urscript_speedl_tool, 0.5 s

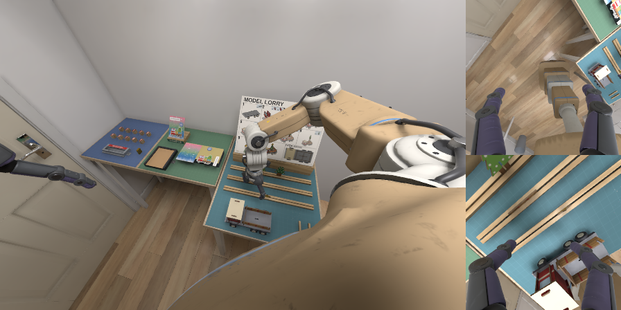R 92 628 357, 6 100 4, 59 0 -81, 91, tips 0 -54 146, 0 54 147. L -343 262 118, 0 100 0, 81 0 59, 126, tips 0 75 146, 0 -74 147. Base. Head -36 48. Camera 1568, 0 75 67, 100 0 0

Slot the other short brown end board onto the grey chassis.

speedl(in_tool([0.118, -0.073, 0.042, 0.12, 0.09, -1.09]), a=5) # right
rq_move(70) # right
set_thumb([0.000, 0.000, 0.000]) # right
set_index([0.000, 0.000, 0.000]) # right
speedl(in_tool([0.000, 0.000, 0.000, 0.00, 0.00, 0.00]), a=5) # left
rq_move(0) # left
set_thumb([0.000, 0.000, 0.000]) # left
set_index([0.000, 0.000, 0.000]) # left
set_base([0.000, 0.000, 0.000])
set_head([0.00, 0.00])
